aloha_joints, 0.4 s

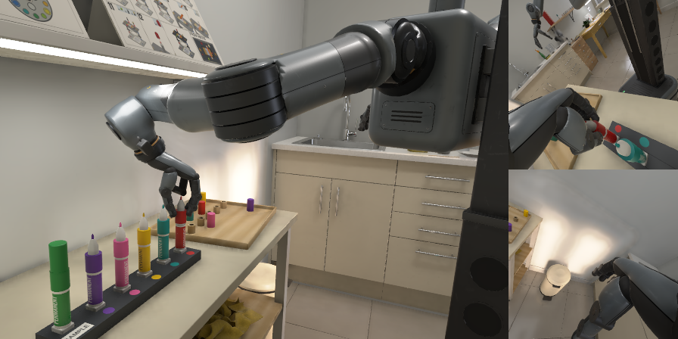R joints 48 146 -79 130 -49 21 159, 380 -424 282, 0 -1 -100, 100 -1 0, 96, tips 17 -13 122, 29 106 123, 6 107 125, -18 107 121. L joints 1 72 -6 104 109 -86 -86, 419 382 118, 0 0 -100, 17 99 0, 16, tips 16 -30 123, 25 -64 124, 6 -62 124, -13 -42 57. Torso joints 686. Base. Camera -230 814 358, 69 -70 -18, -71 -71 4
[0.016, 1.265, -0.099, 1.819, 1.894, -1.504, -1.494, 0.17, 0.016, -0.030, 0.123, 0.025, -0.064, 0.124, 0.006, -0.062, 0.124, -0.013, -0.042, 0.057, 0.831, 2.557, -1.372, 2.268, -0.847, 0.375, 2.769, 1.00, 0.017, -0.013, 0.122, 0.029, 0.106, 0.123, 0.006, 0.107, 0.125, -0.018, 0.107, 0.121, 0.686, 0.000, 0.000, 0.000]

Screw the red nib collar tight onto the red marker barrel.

[0.126, 1.237, -0.181, 1.764, 1.882, -1.642, -1.638, 0.02, 0.019, -0.046, 0.118, 0.024, -0.056, 0.121, 0.006, -0.054, 0.121, -0.013, -0.041, 0.057, 0.830, 2.555, -1.371, 2.267, -0.847, 0.375, 2.770, 1.00, 0.017, -0.013, 0.122, 0.029, 0.106, 0.124, 0.006, 0.107, 0.125, -0.018, 0.107, 0.121, 0.686, 0.000, 0.000, 0.000]
